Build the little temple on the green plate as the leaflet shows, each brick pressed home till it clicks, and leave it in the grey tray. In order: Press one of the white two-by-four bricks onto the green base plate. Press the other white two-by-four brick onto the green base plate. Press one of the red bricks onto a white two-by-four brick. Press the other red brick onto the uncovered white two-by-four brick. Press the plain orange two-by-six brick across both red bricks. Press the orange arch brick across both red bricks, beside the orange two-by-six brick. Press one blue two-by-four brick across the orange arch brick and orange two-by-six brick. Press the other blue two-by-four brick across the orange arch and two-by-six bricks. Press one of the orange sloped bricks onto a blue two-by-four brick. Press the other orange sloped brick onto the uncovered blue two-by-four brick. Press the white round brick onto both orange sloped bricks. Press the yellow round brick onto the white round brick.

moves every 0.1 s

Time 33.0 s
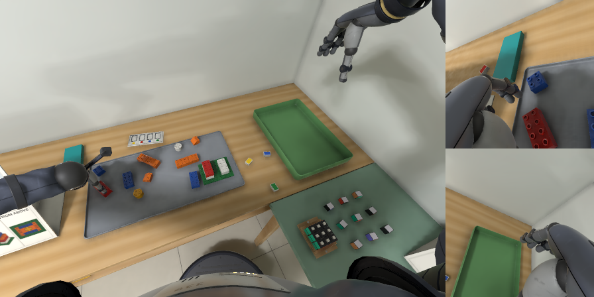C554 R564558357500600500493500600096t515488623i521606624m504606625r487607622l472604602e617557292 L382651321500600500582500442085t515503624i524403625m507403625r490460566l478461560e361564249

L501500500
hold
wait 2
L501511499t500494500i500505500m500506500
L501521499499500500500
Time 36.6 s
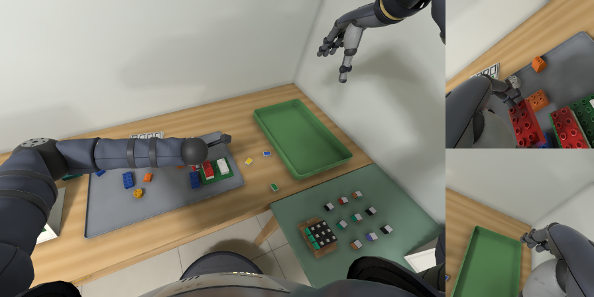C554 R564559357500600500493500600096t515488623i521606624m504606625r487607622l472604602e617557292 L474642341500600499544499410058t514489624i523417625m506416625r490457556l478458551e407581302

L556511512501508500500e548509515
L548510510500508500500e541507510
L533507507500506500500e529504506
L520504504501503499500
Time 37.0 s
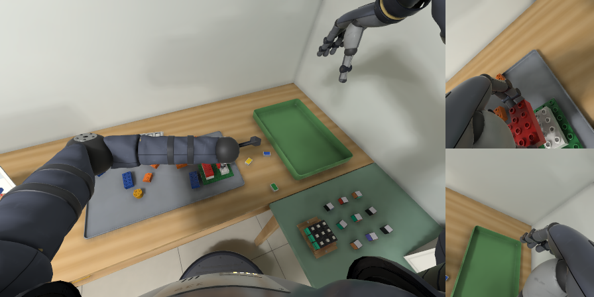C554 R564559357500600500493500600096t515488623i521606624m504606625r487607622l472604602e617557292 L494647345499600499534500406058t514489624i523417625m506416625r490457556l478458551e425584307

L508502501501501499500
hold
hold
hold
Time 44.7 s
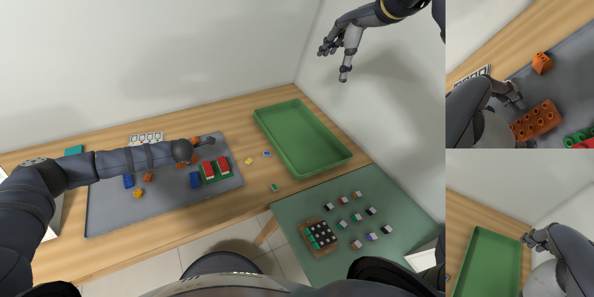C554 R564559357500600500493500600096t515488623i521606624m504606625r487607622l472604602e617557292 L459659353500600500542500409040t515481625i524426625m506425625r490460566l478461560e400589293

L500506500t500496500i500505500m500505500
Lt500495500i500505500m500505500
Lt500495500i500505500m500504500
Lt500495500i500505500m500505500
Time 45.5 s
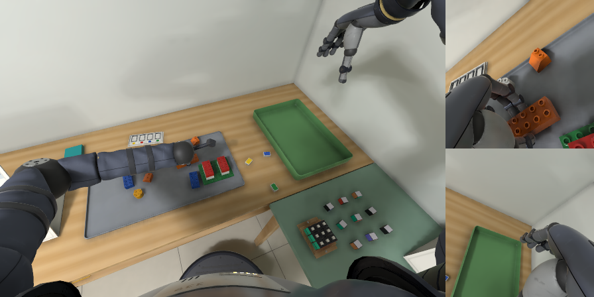C554 R564559357500600500493500600096t515488623i521606624m504606625r487607622l472604602e617557292 L459661353500600500542500409027t515474624i524432625m506432625r490460565l479461559e401590294

L500499500t502474492r500500497l501500497
L500493500i498514496m499512496r500500497l501500497
L502484500r500500497
L510472498t503475492r500500497l500500498
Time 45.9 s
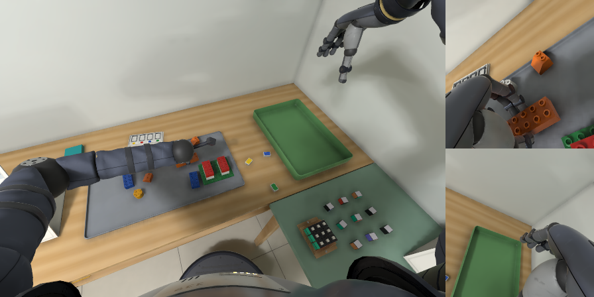C554 R564559357500600500493500600096t515488623i521606624m504606625r487607622l472604602e617557292 L459658353500600500542500409026t515473624i524433625m506432625r490460561l479461555e400588294

L520463495500502500500r500500497l500500498e505487511
L534467492500503500500e516489516
L545477490500504500500r500499498l500499498
L548491490500504500500
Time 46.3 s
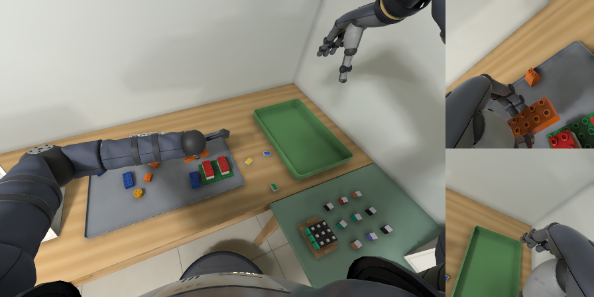C554 R564559357500600500493500600096t515488623i521606624m504606625r487607622l472604602e617557292 L473645350500600500538500408026t515473624i524433625m506432625r490460558l479461553e407585300

L544502491500504500500
L532508493r499499499l500499499
L519509495500501500500
L508506498
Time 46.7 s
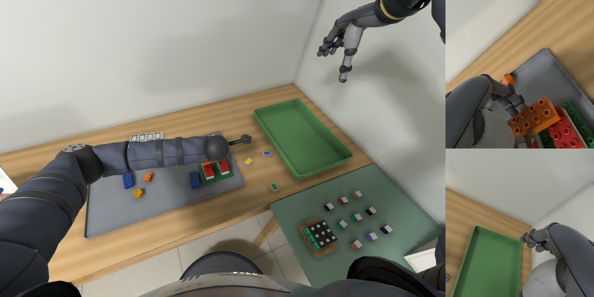C554 R564559357500600500493500600096t515488623i521606624m504606625r487607622l472604602e617557292 L487647347500600500535500406026t515473624i524433625m506432625r490459557l478459551e418589303

Lr500498499l500499499
hold
hold
L500503499501501500500e499498501
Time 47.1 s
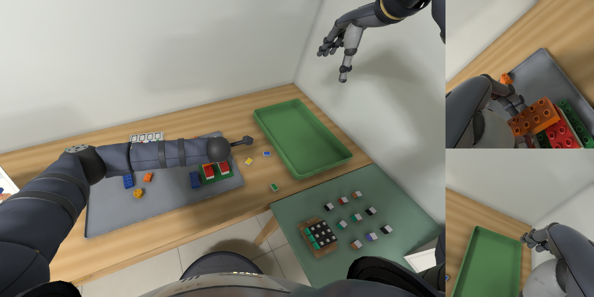C554 R564559357500600500493500600096t515488623i521606624m504606625r487607622l472604602e617557292 L488647347500600500534500406026t515473624i524433625m506432625r490457556l478458551e419589303

L501505498502501500500
L500505499
L500504500
hold
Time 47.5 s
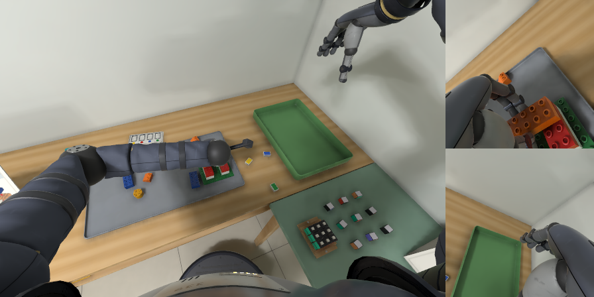C554 R564559357500600500493500600096t515488623i521606624m504606625r487607622l472604602e617557292 L488649347500600502534502406026t515473624i523433625m506432625r490457556l478458551e419589303

hold
L500502500
hold
Lt503473490i498514495m500512495
L500504500t503472490i498515495m500513495
L500506500t503471490
L500509500
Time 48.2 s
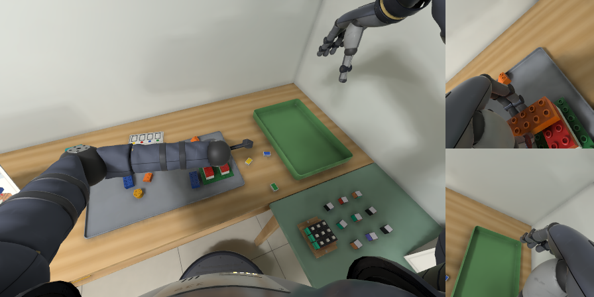C554 R564558357500600500493500600096t515488623i521606624m504606625r487607622l472604602e617557293 L488649347500600502534502406026t515474624i523433625m506433625r490457556l478458551e419590303

L500513500
L499516500
L499517500
L499516499
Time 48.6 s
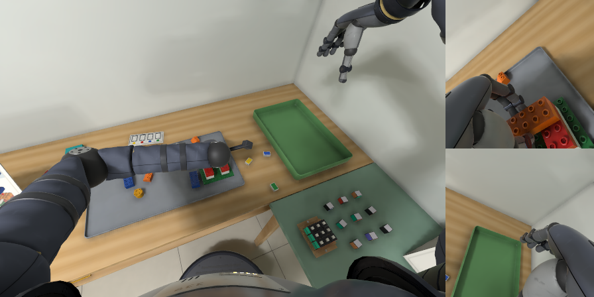C554 R564558357500600501493499600096t515488623i521606624m504606625r487607622l472604602e617557293 L488651348500600503534503406025t514474624i523434625m506433624r490457556l478458551e419591303

hold
hold
hold
L499510499t502484496i500507498m500506498
L499506499t501500500i500501500m500501500
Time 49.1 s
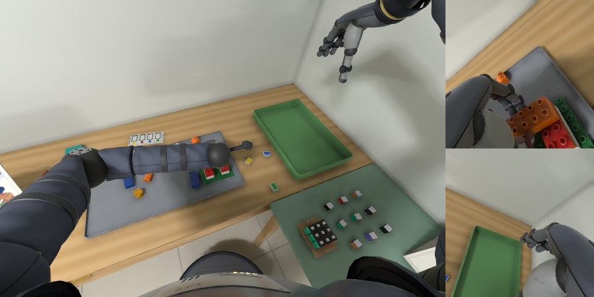C554 R564558357500600500493500600096t515488623i521606624m504606625r487607622l472604602e617557293 L488651348500600503534503406026t514474624i523433625m506433624r490457556l478458551e419591303

L499504499t500502500i500499500m500499500
L500501499t500503500i499498500m500498500
L500497499t500503500i500497500m500497500
L500495499t500508500i500492500m500492500r500501502l500501501
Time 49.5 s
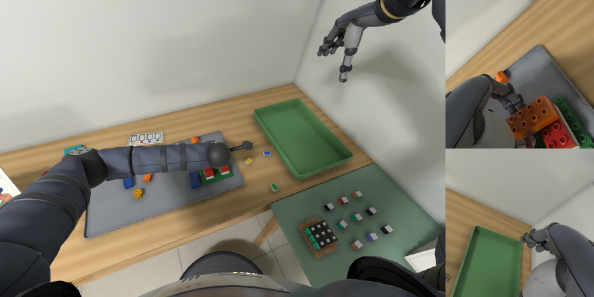C554 R564558357500600500493500600096t515488623i521606624m504606625r487607622l472604602e617557292 L488651346500600502534502406032t514477624i523430625m506430624r490457556l478458551e419591302

L499492500t500515500i500484501m500484501r500503503l501502505
L497487501t500521500i500477501m500477501r500502506l500501504e496491503
L490477501500497500500t501523500i501475500m500474501r500501504l501502504e490487503
L480468502500493500500t501518499m500480500l501501504e484485502
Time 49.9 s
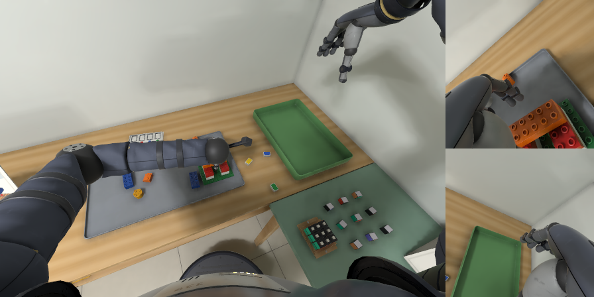C554 R564559357500600500493500600096t515488623i521606624m504606625r487607622l472604602e617557292 L486645347500600502535502406080t515500625i523404626m506405626r490460561l478460555e417588303

L465466503500488500500t500512498i500492499r500500502l501501504e476486498
L452470504499484500500i500496499r500500502e470486494
L444481505499482500500t500503499r500500502e467489489
L440491506500480500500m500499500r500500502e467493485
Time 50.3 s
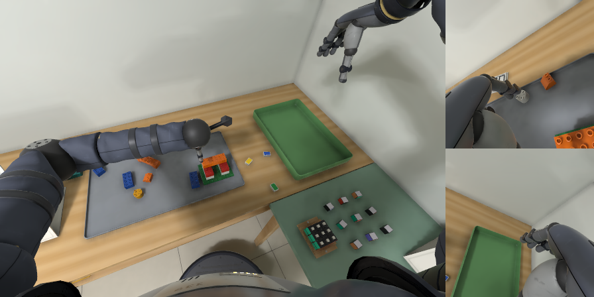C554 R564559357500600500493500600096t515488623i521606624m504606625r487607622l472604602e617557292 L467633348500600502555501416096t515512623i524395625m506394625r490460564l479461559e404582300

L439501506500480500500r500500502e470497483
L440509506499480500500e471499481
L439521506499480500500e476503480
L440529506499480500500e480505481
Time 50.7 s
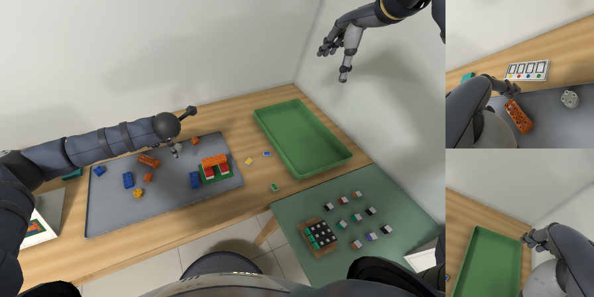C554 R564559357500600500493500600096t515488623i521606624m504606625r487607622l472604602e617557292 L440637351500600501578500437096t515512623i524394624m506394625r490460566l479461559e392581292

L446533506500482500500
L454532505500484500500
L467525503500489501500
L480515502500493501500
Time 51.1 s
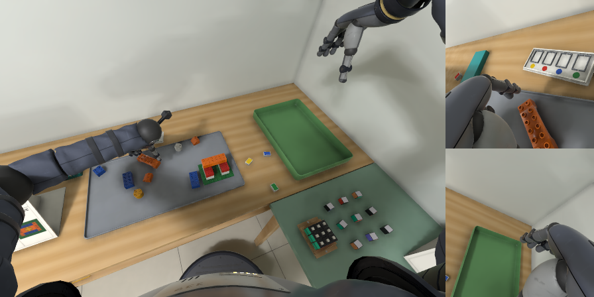C554 R564559357500600500493500600096t515488623i521606624m504606625r487607622l472604602e617557292 L420650353500600500590500457096t515512623i524394624m506394625r490460566l479461559e387585286

L491506501
hold
L500500499
hold
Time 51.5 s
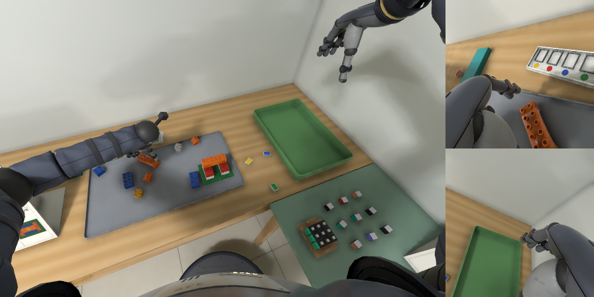C554 R564559357500600500493500600096t515488623i521606624m504606625r487607622l472604602e617557292 L418651353500600500591500459096t515512623i524394624m506394625r490460566l479461559e387585285

hold
hold
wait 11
L501511500
L501521499500499499500
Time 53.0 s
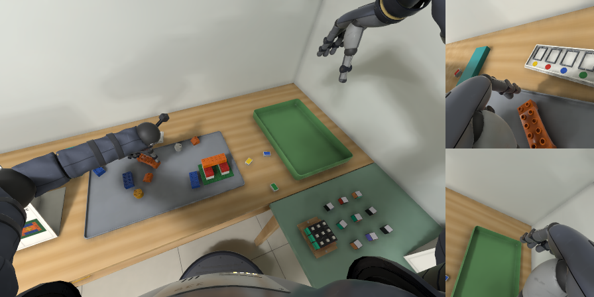C554 R564559357500600500493500600096t515488623i521606624m504606625r487607622l472604602e617557292 L418655353500600500591500459096t515512623i524394624m506394625r490460566l479461559e388586285

L500522499
L500516500
L500509500
hold
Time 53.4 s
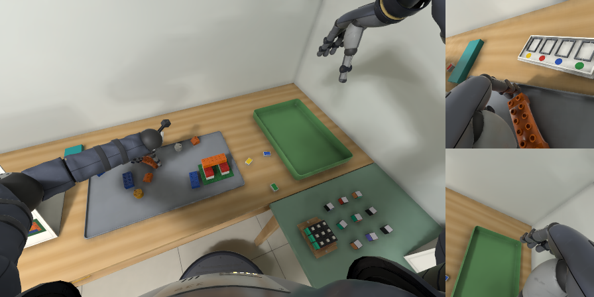C554 R564559357500600500493500600096t515488623i521606624m504606625r487607622l472604602e617557292 L418660353500600500592500460096t515512623i524394624m506394625r490460566l479461559e389589285

L500500500
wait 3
L500501500t500490502i500507501m500505500
L500502500e500497502
Lt500492501i500506500m500505500
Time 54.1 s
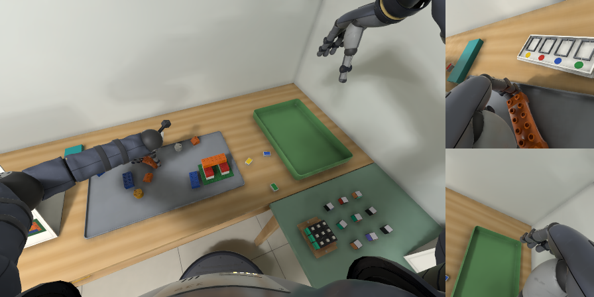C554 R564559357500600500493500600096t515488623i521606624m504606625r487607622l472604602e617557292 L418661353501600500592500460093t515507624i524399625m506398625r490460566l479461559e390589285

Lt500499500i500500501m500505500
Lt500498501i500502501m500501500
Lt500488502i499508501m500504500r500500499
L501496499t500476503i499513502m500509501r500500497l500500498
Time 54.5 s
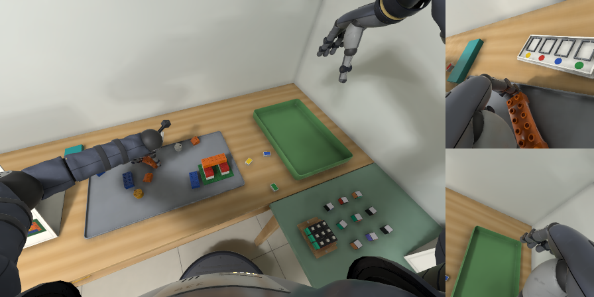C554 R564559357500600500493500600096t515488623i521606624m504606625r487607622l472604602e617557292 L418661353501600500592499460092t515507624i524400625m506399625r490460565l479461559e390589285

L502490499500502500500t501468502i499516502m500513501l501500497
L506482499500507500500r500500497
L513475497500513500500m500513500r500500497l501499497
L524470495500521500500t501471501r500500497
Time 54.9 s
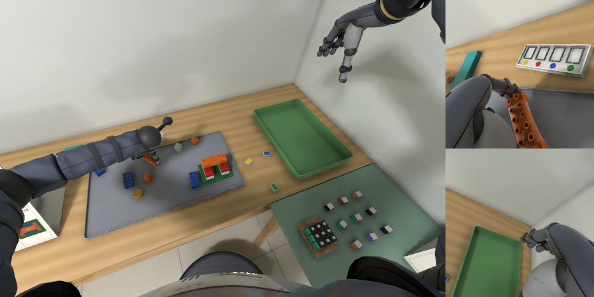C554 R564559357500600500493500600096t515488623i521606624m504606625r487607622l472604602e617557292 L423652352501600500585500447090t515505625i524400625m507400626r490460561l479461555e387586285

L532469494500529500500r500500497l500500498
L537469493500535500500r500499497l500500498e489482499
L539470492500537500500e490481500
L540475491500538500500e493485500
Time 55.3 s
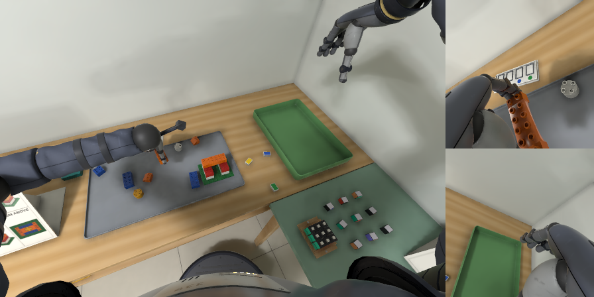C554 R564559357500600500493500600096t515488623i521606624m504606625r487607622l472604602e617557292 L439639349500600500547500411090t515505624i524400625m507400625r490459558l479460553e383579284

L540482491500538500500r499499498l500499499e495488500
L540489492500538500500e498491502
L540496492500538500500e500494503
L540500492500538499500r500499499l500499499e503495505
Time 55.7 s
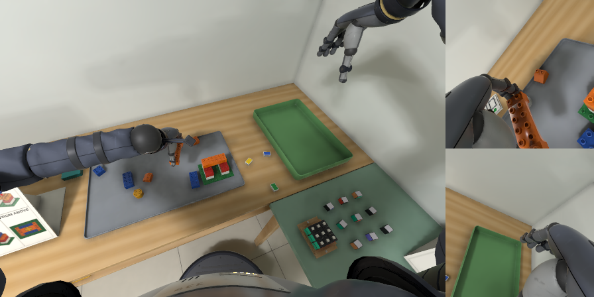C554 R564559357500600500493500600096t515488623i521606624m504606625r487607622l472604602e617557292 L457635345499600500490500400090t515505624i524400625m507400625r490458557l478459552e382575285

L540501492500538499500e505493508
L540503492500538499500
L540506492499537500500
L541509492499537500500
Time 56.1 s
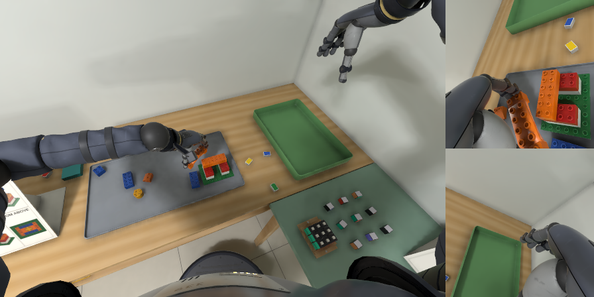C554 R564559357500600500493500600096t515488623i521606624m504606625r487607622l472604602e617557292 L474637341499600500438499422090t515505624i524400625m507400625r490458556l478459551e386572290

L540512493500537499500
L536512494500534499500
L530510495500529499500
L521508496500521500500e519496514
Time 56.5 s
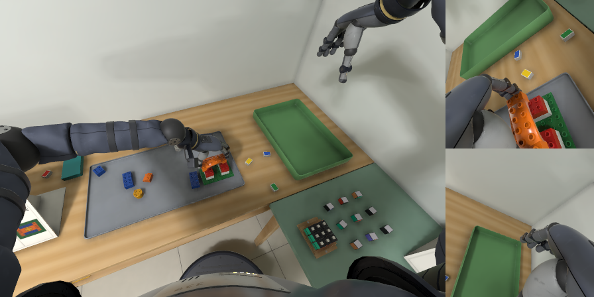C554 R564559357500600500493500600096t515488623i521606624m504606625r487607622l472604602e617557292 L489642339500600500409500459090t515505624i524400625m507400625r490458556l478459551e396570299

L513505497501513500500e511497508
hold
hold
hold
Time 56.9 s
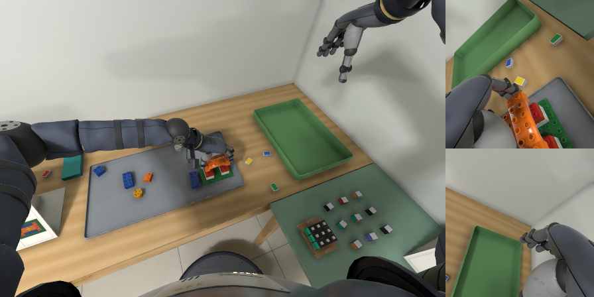C554 R564559357500600500493500600096t515488623i521606624m504606625r487607622l472604602e617557292 L491642338500600501406500466090t515505624i524400625m507400625r490458556l478459551e399569301

L500500500
L501502500
L500508500500500501500
L499514500500500502500
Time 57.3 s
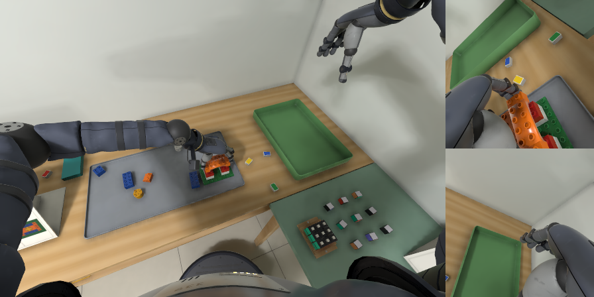C554 R564559357500600500493500600096t515488623i521606624m504606625r487607622l472604602e617557292 L491645338499600501406499466090t515505624i524400625m507400625r490458556l478459551e399570301

L499514500
L500510501
L500507501
L500505501
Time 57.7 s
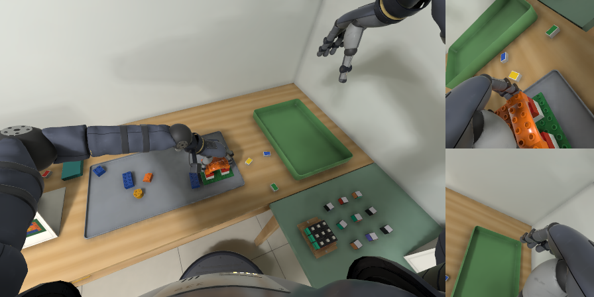C554 R564559357500600500493500600096t515488623i521606624m504606625r487607622l472604602e617557292 L491649339498600501406498466090t515505624i524400625m507400625r490458556l478459551e401573301

hold
L499502500
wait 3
L498502500
hold
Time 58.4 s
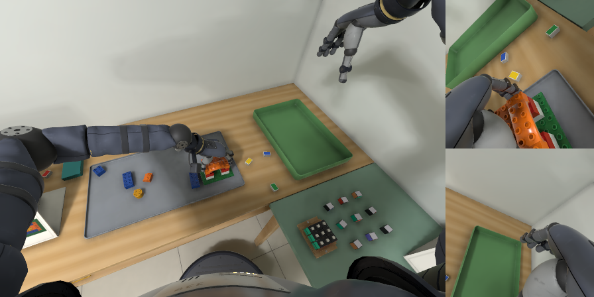C554 R564559357500600500493500600096t515488623i521606624m504606625r487607622l472604602e617557292 L491649339498600501406498466090t515505624i524400625m507400625r490458556l478459551e400573302

hold
hold
L499503500t502469501i499517502m499515500r500499500
L499505500t502467501i499518502
L499507500t502466501
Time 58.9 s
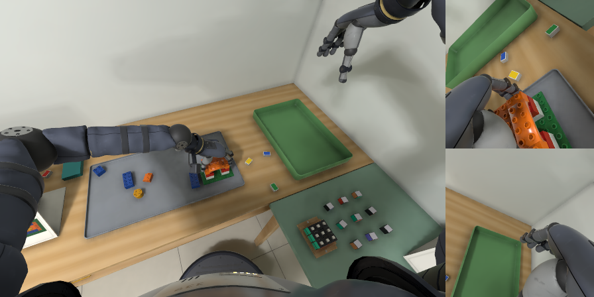C554 R564559357500600500493500600096t515488623i521606624m504606625r487607622l472604602e617557293 L491649339498600501406499466090t515505624i524400625m506400625r490457556l478458551e400573302

L499509500
L499511500
L498511500
L498511500
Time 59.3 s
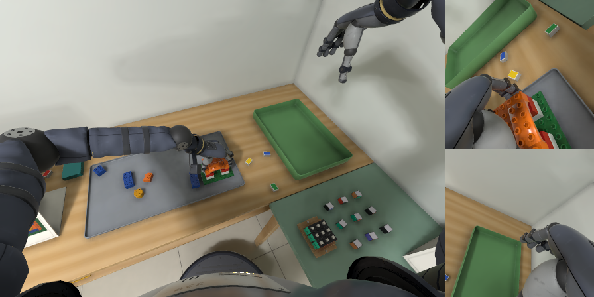C554 R564559357500600500493500600096t515488623i521606624m504606625r487607622l472604602e617557293 L491650340499600501406499466090t515506624i524401625m506400625r490457556l478459551e401574302

hold
hold
L498508500t500482502i499509501m500507500
L498505500t500499500i500499500m500500501
L498503500t500502500i500499500m500499500
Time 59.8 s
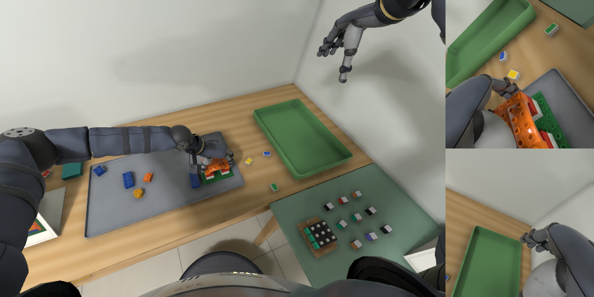C554 R564559357500600500493500600096t515488623i521606624m504606625r487607622l472604602e617557292 L491650339498600501406498466093t515507624i524398625m506399625r490457556l478458551e401574302

L498501500t500503500i500498500m500498500
L499498500t500503500i500501501m500497500
L499496499t500504499i500496499m500496500r500501502l500501501
L500494500t500503499r500500504l500501504
